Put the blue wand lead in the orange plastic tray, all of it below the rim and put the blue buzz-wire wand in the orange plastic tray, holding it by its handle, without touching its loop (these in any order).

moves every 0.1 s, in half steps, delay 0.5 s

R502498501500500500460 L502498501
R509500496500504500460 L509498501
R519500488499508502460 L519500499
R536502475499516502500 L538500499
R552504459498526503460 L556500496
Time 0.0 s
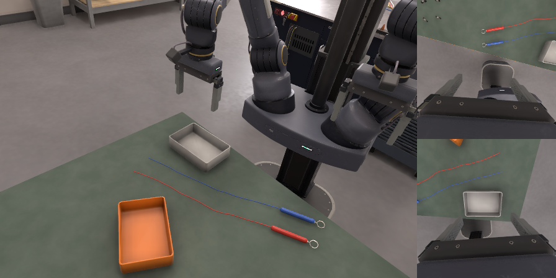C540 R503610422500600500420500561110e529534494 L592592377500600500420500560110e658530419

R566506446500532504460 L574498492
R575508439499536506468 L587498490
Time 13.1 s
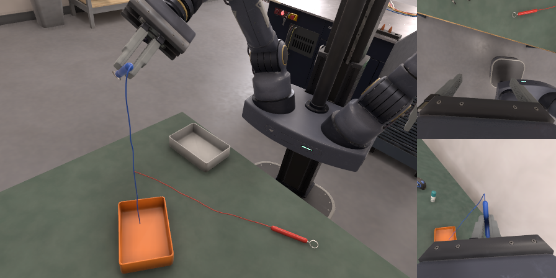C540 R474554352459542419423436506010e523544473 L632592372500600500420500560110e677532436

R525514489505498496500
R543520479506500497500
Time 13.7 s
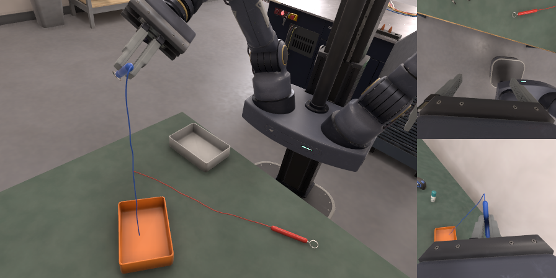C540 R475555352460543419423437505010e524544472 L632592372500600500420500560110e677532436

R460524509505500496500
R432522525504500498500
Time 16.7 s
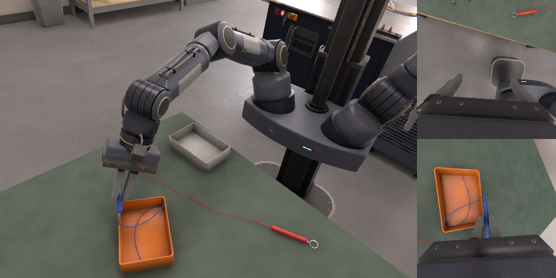C540 R467636353475591466408467480010e515578444 L632592372500600500420500560110e677532436

R507548500
R499544502
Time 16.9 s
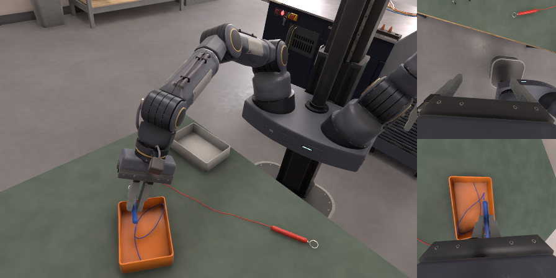C540 R476638349476591467408468479010e520579440 L632592372500600500420500560110e677532436

R499532502
R501516503
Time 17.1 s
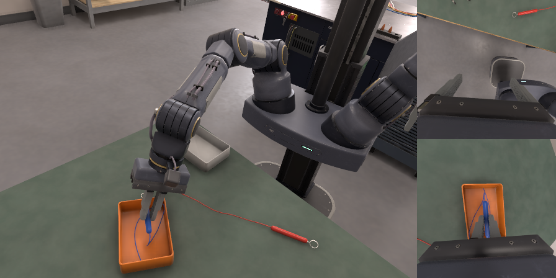C540 R481641347476592469407469479010e522580438 L632592372500600500420500560110e677532436

hold
hold
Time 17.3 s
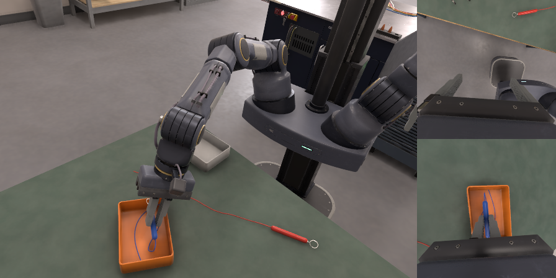C540 R483645346477592470407469478010e522582437 L632592372500600500420500560110e677532436

hold
R501498503500500500513
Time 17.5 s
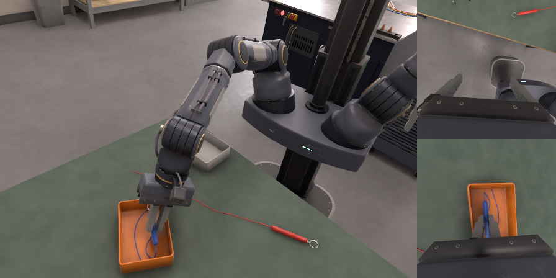C540 R483650346477592470407470478010e521584437 L632592372500600500420500560110e677532436

hold
hold
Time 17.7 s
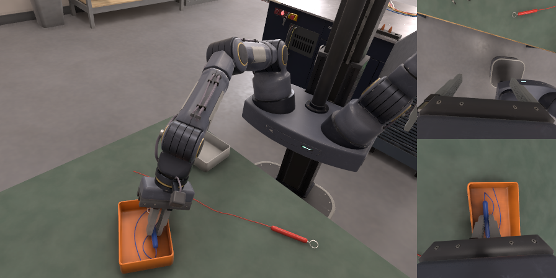C540 R483651346477592470407469478010e521584437 L632592372500600500420500560110e677532436

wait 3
R501492503
R503480506
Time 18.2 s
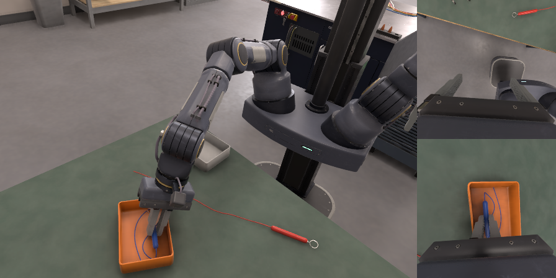C540 R483651346477592470407470478010e521584437 L632592372500600500420500560110e677532436

R506460510
R507438511
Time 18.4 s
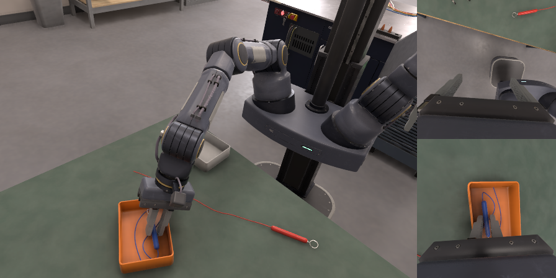C540 R483651346477592470407470478023e521584437 L632592372500600500420500560110e677532436

R506422513500500500540
R507408516500500500540
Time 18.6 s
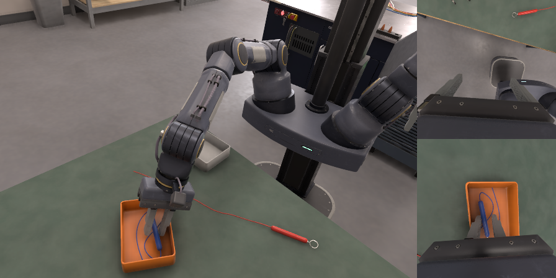C540 R483651346477592470407470478023e521583437 L632592372500600500420500560110e677532436

R508404521500500500540e502458524
R514402531500500500540
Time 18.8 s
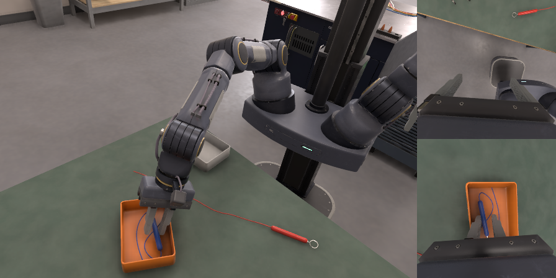C540 R484649346477592470407470478023e521581438 L632592372500600500420500560110e677532436

R519416543500500500540
R524432551500500500540
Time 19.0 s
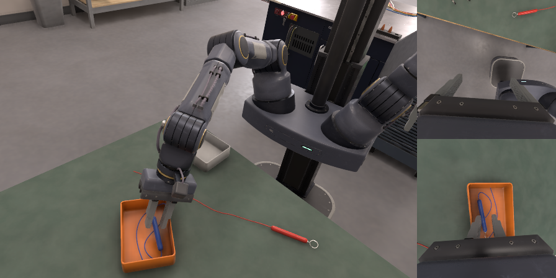C540 R484642347477592470407469478023e522576440 L632592372500600500420500560110e677532436

R523456548500500500538
R517472538
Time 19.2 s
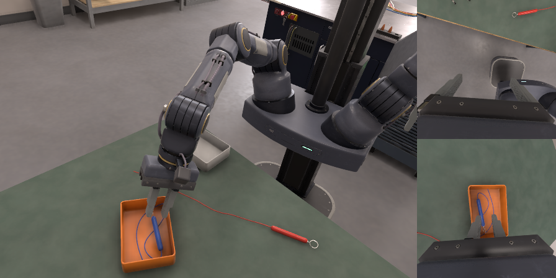C540 R485632349476592470407469478036e522571442 L632592372500600500420500560110e677532436

R511486525
hold
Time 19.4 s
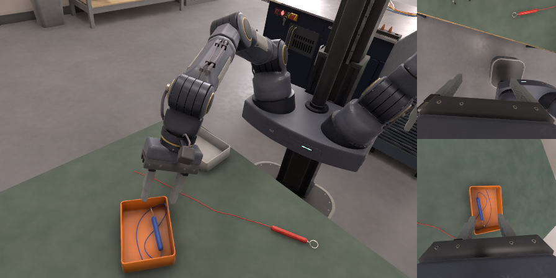C540 R487622352476592470407469479064e522564447 L632592372500600500420500560110e677532436

hold
hold
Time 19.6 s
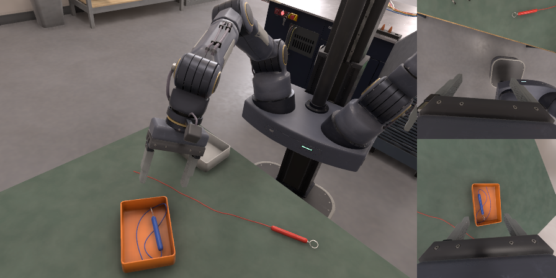C540 R489616357476592470407469479093e523558453 L632592372500600500420500560110e677532436

hold
hold
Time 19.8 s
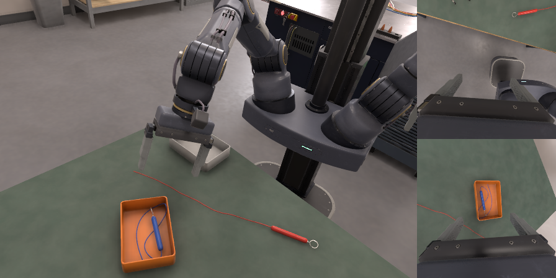C540 R491614361476592469407469479110e523555455 L632592372500600500420500560110e677532436

hold
hold
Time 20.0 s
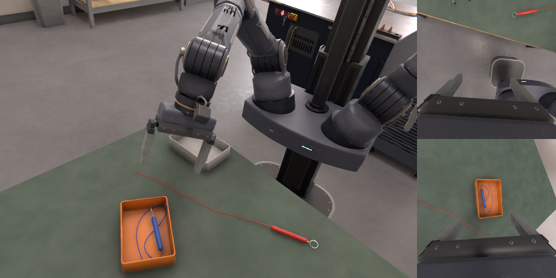C540 R491614361476592469407469479110e523555456 L632592372500600500420500560110e677532436

hold
R501498503
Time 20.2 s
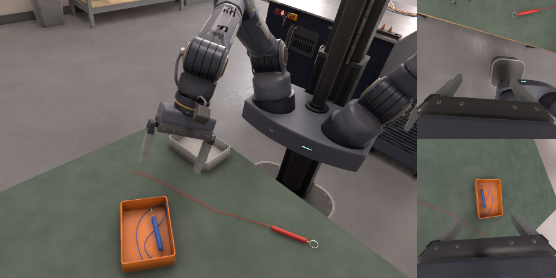C540 R491614361476592470407469478110e523555456 L632592372500600500420500560110e677532436

hold
hold
